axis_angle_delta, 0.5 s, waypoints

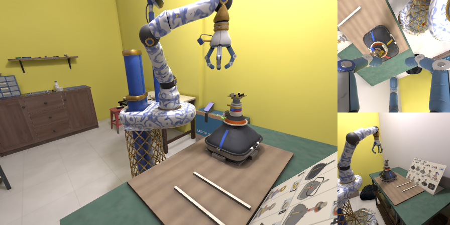R 352 -237 379, -1 1 -100, 12 99 0, 51, tips 0 -34 135, 29 17 135, -29 16 135. Base. Camera 293 -995 435, -22 92 -32, 97 22 -6

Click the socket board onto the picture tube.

done
